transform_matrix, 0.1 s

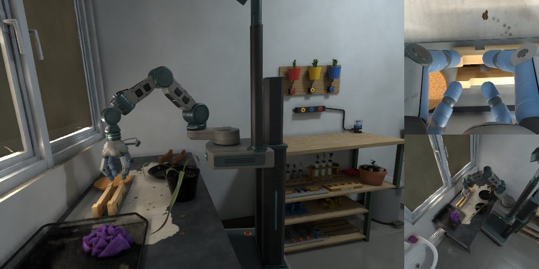R 564 225 108, -1 0 -100, 60 80 -1, 47, tips 0 -33 158, 33 0 158, 0 33 157, -33 0 158. Base. Camera 161 1067 424, 3 -98 -18, -100 -2 -5
matrix: -0.800 0.600 -0.008 0.564 0.600 0.800 -0.004 0.225 0.004 -0.008 -1.000 0.108; gripper: 0.047; thumb: 0.000 -0.033 0.158; index: 0.033 0.000 0.158; middle: 0.000 0.033 0.157; ring: -0.033 0.000 0.158
base: 0.000 0.000 0.000

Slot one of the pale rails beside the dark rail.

matrix: -0.823 0.568 0.000 0.573 0.568 0.823 0.002 0.274 0.002 0.002 -1.000 0.110; middle: 0.000 0.034 0.158
